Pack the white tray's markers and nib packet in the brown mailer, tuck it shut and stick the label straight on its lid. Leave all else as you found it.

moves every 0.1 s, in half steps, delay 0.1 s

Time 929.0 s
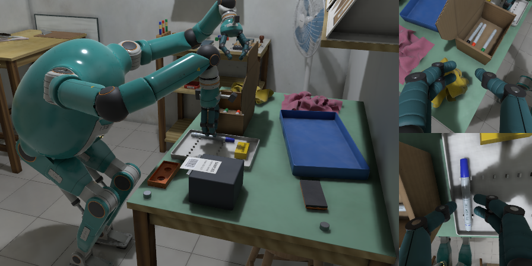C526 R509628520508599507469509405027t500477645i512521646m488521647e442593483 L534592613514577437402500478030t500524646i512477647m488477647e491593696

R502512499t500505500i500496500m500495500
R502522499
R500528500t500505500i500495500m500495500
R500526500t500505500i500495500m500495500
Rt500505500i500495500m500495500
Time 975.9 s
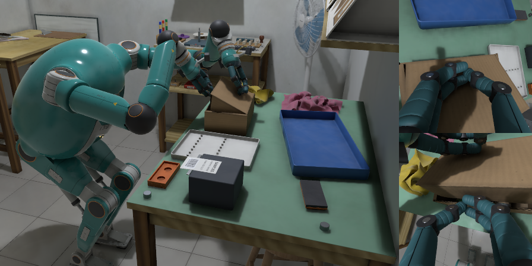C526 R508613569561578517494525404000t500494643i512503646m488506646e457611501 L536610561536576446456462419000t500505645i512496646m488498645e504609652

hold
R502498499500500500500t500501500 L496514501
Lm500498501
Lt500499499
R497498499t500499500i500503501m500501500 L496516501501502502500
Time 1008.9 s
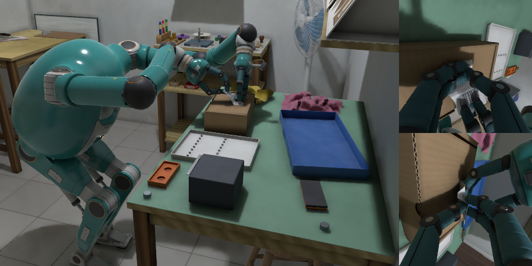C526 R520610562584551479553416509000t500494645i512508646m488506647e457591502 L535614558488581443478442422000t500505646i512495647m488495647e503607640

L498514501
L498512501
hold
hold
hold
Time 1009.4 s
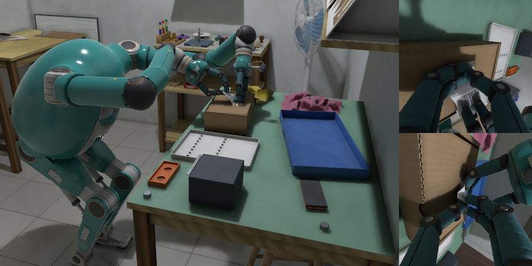C526 R520610562584551479553416509000t500494645i512508646m488506647e457592502 L534616558489581442478441422000t500506646i512498646m488498646e503608641

hold
hold
hold
hold
hold
hold
hold
hold
hold
hold
hold
hold
hold
hold
hold
hold
Lt500499499
hold
Lt500498499
Li500499500
Lt500497499
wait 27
Lt500498499
hold
hold
hold
Lt500497499
hold
hold
hold
hold
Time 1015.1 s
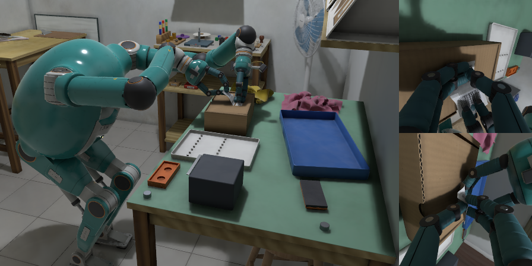C526 R520610562584551479553416509000t500494645i512508646m488506647e457592502 L534616558489581442478441422000t500506646i512498646m488498646e503608641

Lt500498499
hold
hold
hold
Lt500497499
hold
hold
hold
hold
hold
hold
Lt500498499
hold
hold
hold
Lt500497499
hold
hold
hold
hold
hold
hold
Lt500498499
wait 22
R500502500503502501500t500504498i500495498
R500502500506504498500t500502499i500498499m500498499
R502500499512508497500t500499500i500501500m500501500e500500500
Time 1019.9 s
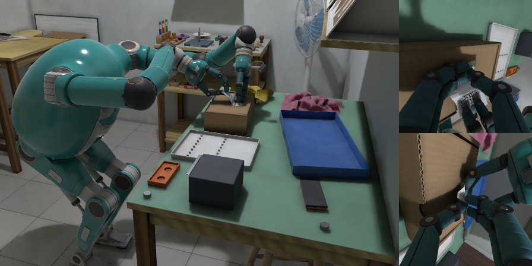C526 R520610562583551479553416507000t500494645i512507646m488506647e457592502 L534616558489581442478441422000t500506646i512498646m488498646e503608641

R502500499518510495500t500498500i500502500m500502500
R500502500520512494500t500497500i500504500m500503500
R500502500520512494500t500496500i500505500m500504500
Rt500487500i500511501m500511500
R500502500503502498500t500483500i500511501m500512500 Li500499500
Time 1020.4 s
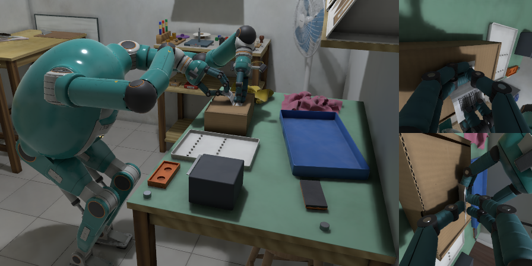C526 R520610562584550479549414488003t500491645i512511646m488510647e458594502 L534616558488581442478441422000t500506646i512498646m488498646e503608641

R500502500502500499500t500484499i500507500m500509499
Rt500488499i500503500
hold
Rt500497500
Rt500501500
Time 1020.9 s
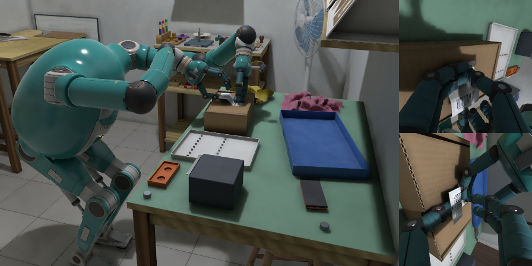C526 R520611562584550479548413488031t500472645i512520646m488520646e458595502 L534616558488581442478441422000t500506646i512498645m488498646e503608641

Rt500503500
Rt500504500
Rt500504500
Rt500504501 Li500500501
Rt500504501
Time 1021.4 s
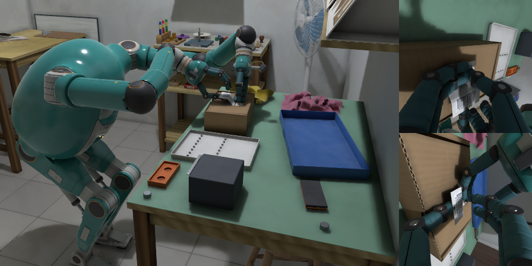C526 R520611562584550479548413488027t500476645i512520646m488520646e458595502 L534616558488581442478441422000t500506646i512498645m488498646e503608641

Lm500498500
Rt500503500 Li500499500
Rt500502500
Li500499500
Lt500497498
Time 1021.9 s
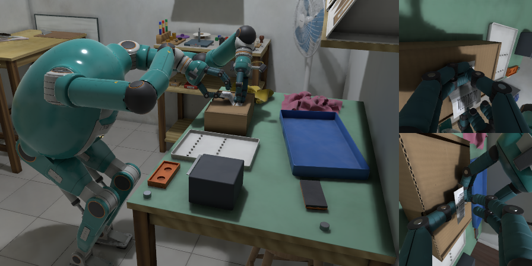C526 R520611562584550479548413488023t500480646i512520646m488520646e458595502 L534616558489581442478441422000t500506646i512498645m488498645e503608641

Lm500499500
hold
Rt500499500 Lt500497499m500499501
R503500501502500511500
R504502499505500523500
R504500499507500529500t500499500
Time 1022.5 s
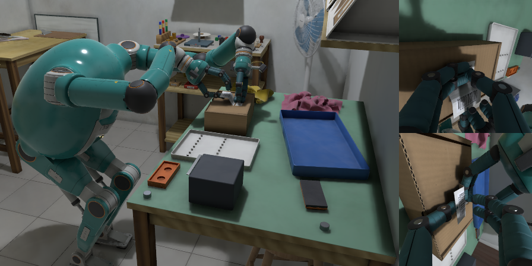C526 R520611562581555479553416487023t500480646i512520646m488520646e458595502 L534616558489581442478441422000t500506645i512498645m488498645e503608641

R503502498507500529500
R502502499507500529500e501474509
R504502499507500529500e498466504
R504500499509500528500
R503502498510500529500e504484514
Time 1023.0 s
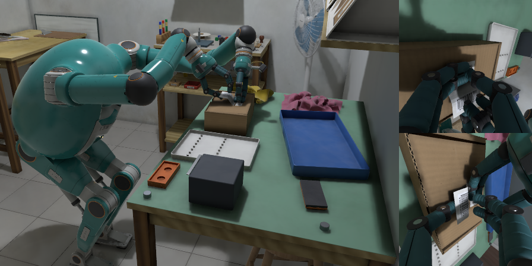C526 R521612562563576484574435482024t500479646i512520646m488520646e458589504 L534616558489581442478441422000t500506645i512498645m488498645e503608641

R504500499508500531500e503476515
R503500501507500529500e502472513
R500504500504500521500
R499502498503500512500
R497498499502500506500
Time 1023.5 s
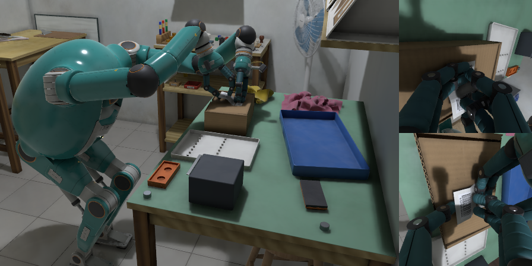C526 R520612562542590490587457478024t500479646i512520646m488520646e459584508 L534616558488581442478441422000t500506645i512498645m488498645e503608641

hold
R498502501
R496502501
R496500501
R496498501
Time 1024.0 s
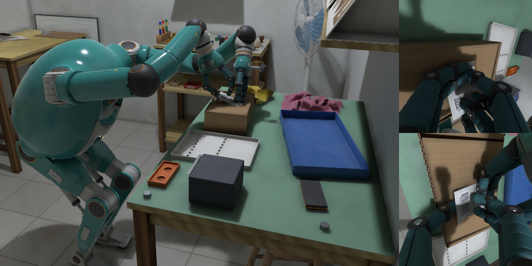C526 R520613562541591489588458478023t500480646i512520646m488520646e459584508 L534616558488581442478441422000t500506645i512498645m488498645e503608641

R496498501
R498500501
R498502501e498492497
R496502501e494484494 Le500500500
Re493486493 Lm500498500
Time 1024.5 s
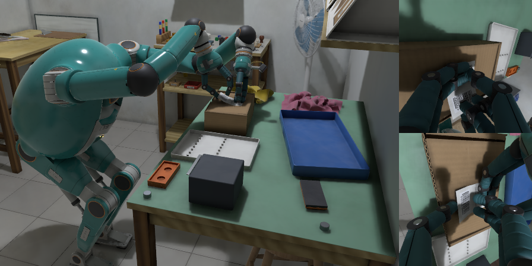C526 R518612562541591489588458478024t500479646i512520646m488520646e458582507 L534616558488581442478441422000t500506645i512498645m488498645e503608642

R498500501
R498500501e495490496
Lt500498499
hold
hold
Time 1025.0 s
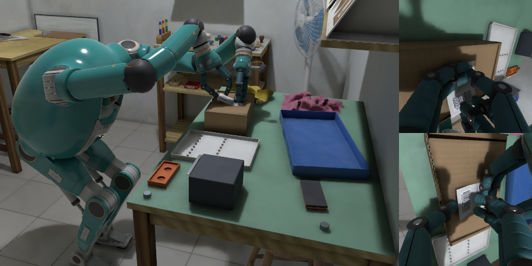C526 R518613562541591490588458478024t500479646i512520646m488520646e458581507 L534616558489581442478441422000t500506645i512498645m488498645e503608642

R500500500
R496500501
R492500503
R489500502
R486500504
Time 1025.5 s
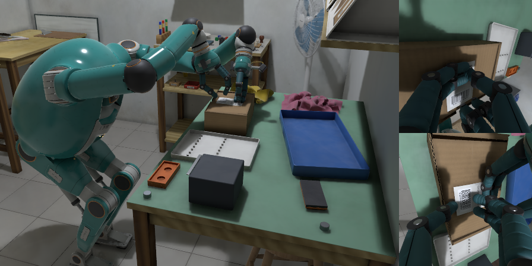C526 R516612563541591489588458478024t500479646i512520646m488520646e457581507 L534616558489581442478441422000t500506645i512498645m488498645e503608642

R486502504
R491502501
hold
hold
hold
R503500469517500496500t500505500i500495500m500496500
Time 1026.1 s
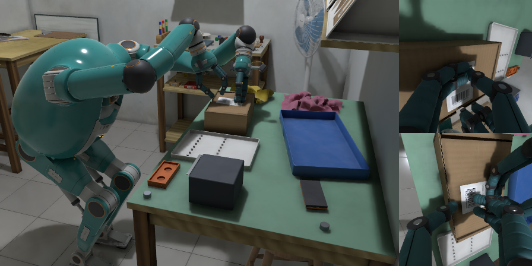C526 R514612563541591489588458478024t500479646i512520646m488520646e457581506 L534616558489581442478441422000t500506645i512498645m488498645e503608642

R507502438532500493500
R508504421538500492500t500505500m500496500 Lm500498501
R508504425537500490500t500505500i500495500m500496500
R507508438531500492500t500505500i500495500m500496500
R506516451524500493500t500505500m500496500
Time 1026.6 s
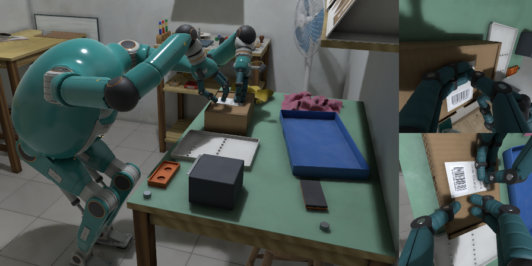C526 R515613549547588512585459467014t500484646i512515646m488516646e446589487 L534616558489581442478441422000t500506645i512498645m488498645e503608642

R505524471t500505500i500495500m500496500 L503504498
R502526489504500499500t500505500i500495500m500496500 L503502498
R502516499t500505500i500495500m500496500 L489502502
R502514499i500495500m500495500 L474504508
R503510498498500501500i500496500m500495500 L465504509t500498499
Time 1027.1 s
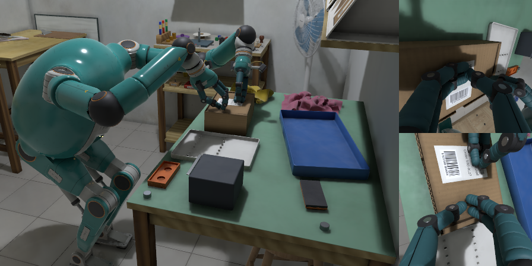C526 R516616543550584523584461462000t500495644i512508647m488510646e439595480 L533616558488581443478441422000t500506645i512497646m488497645e503608642

L462504508
Rm500499500 L463504510
Rt500509496i500491496m500492496 L463504510
Rt500518490i500484492m500485492 L465504502e501510516
Rt500523485i500480488m500480489e500496500 L470504491
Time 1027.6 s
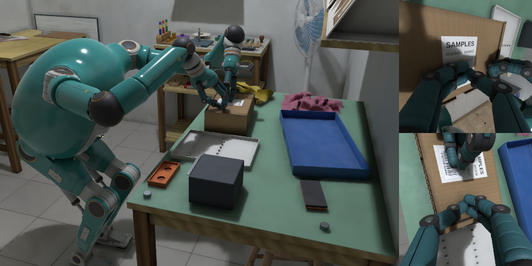C526 R516616542550584523584460463000t500496645i512505647m488508647e439595480 L523616561489581443478442422000t500506645i512497646m488497645e503613647

Ri500481489 L488502479m500500501
R498510501t500518488i500482490m500482491 L511502469
Rt500516489 L534502472
L550500481m500499500
L556500487t500497499m500499500
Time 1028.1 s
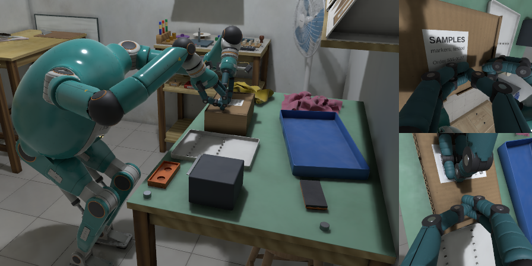C526 R516616542550584522584460463000t500502641i512502645m488506645e439594479 L523616556488581443478442422000t500506645i512497646m488498646e503612643

Rt500514491i500485492m500484493 L555500492
Rt500508495i500490495m500489496 L542502516
Rt500502498i500495498m500494498 L524502539
Rt500496501i500500501m500499500 L505502547
Rt500495502i500502501m500501501 L486504540
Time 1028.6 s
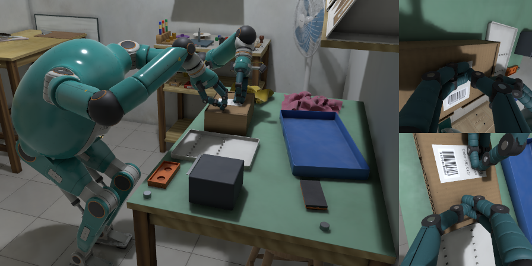C526 R516616542550584522584460463000t500500642i512502645m488506645e439594479 L534616558488581443478441422000t500506645i512498646m488497646e503608642

Rt500496501 L466504528
L452504518
L447504514
L448504513
Rm500500501 L468504509
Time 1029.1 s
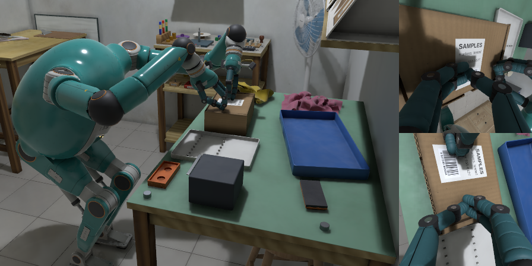C526 R516616542550584522584460463000t500497643i512503646m488507645e438594479 L525616565489581442478442422000t500506645i512497646m488497645e503614651

Li500501500
Rm500499500
hold
R500506500t500498501i500502500 L501498497t500498499
R500482500t500491502i500508501m500504501 L500474500500500500500t500504500i500494501m500493501
R497456495501502502500t500480503i500518502m500514502 L501448504501500497500t500516501i500484501m500483502
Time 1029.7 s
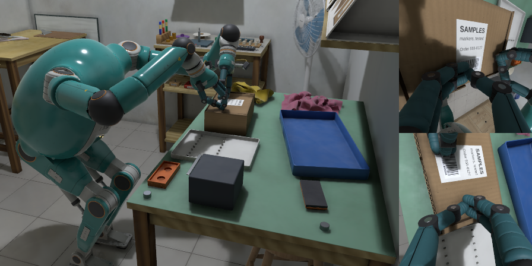C526 R516616542550584522584460463000t500497643i512503646m488507645e438594479 L521616567488581443478442422000t500506645i512497646m488497646e503615653

R483438478504506499500t500477502i500519501m500520501 L499440532503504491500t500522501i500476501m500477501e505450518
R470436458506512498500t500480500i500520500m500518500 L501444559505508482500t500521500i500479500m500479500e503444551
R461440444506516498500t500488500 L500452577507510478500e497442572
R455444439508518497500 L501456581508512476500t500505500m500494500e492440575
R455446436508520497500t500498500i500503500m500502500 L500458584510512475500t500501500m500498500e484442580
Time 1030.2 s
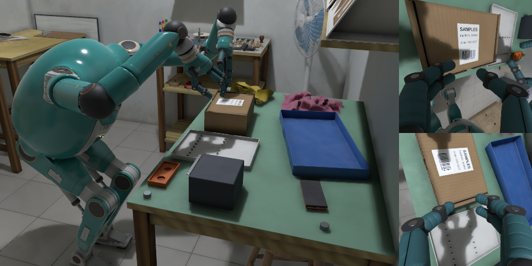C526 R510602534552583521580461455038t500471645i512526647m488526646e432588476 L521602578495584446468448421037t500528646i512474647m488474647e504602661

R455448436508520497500 L500458584510512475500e481450570
R455446436508518497500t500501500 L501458585510512475500e475452571
R459452441509516499500e446484480 L501460585509512477500e475460567
R474466464506512498500i500499499 L500456584509512477500e470468560
L500462579509510477500e466464558
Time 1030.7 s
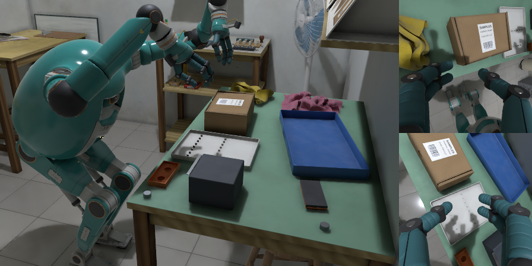C526 R498587517558580518570463438041t500470645i512529647m488528646e416583469 L521591601511588453448464422041t500529646i512472646m488472647e498589682

L501478549507506486500e474474541
L501492516
hold
hold
R500500500
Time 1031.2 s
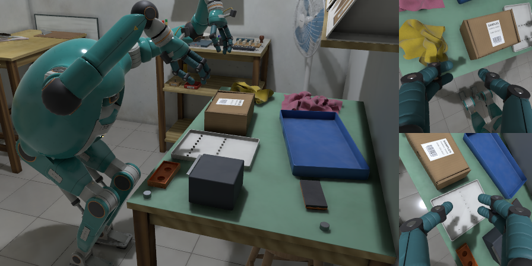C526 R497586515558579517568464436040t500470645i512528646m488528646e415582468 L522585612518588456441474424041t500529646i512472646m488472647e493584690

hold
hold
hold
hold
hold
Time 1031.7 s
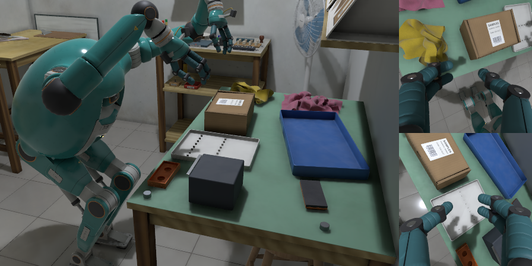C526 R497586515558579517568464436040t500470645i512528646m488528646e415582468 L522585612518588456441474424041t500529646i512472646m488472647e493584690

hold
hold
hold
hold
hold
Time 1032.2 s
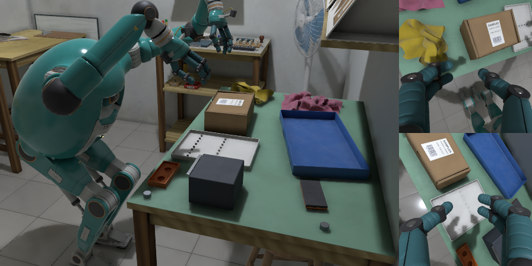C526 R497586515558579517568464436040t500470645i512528646m488528646e415582468 L522585612518588456441474424041t500529646i512472646m488472647e493584690

done
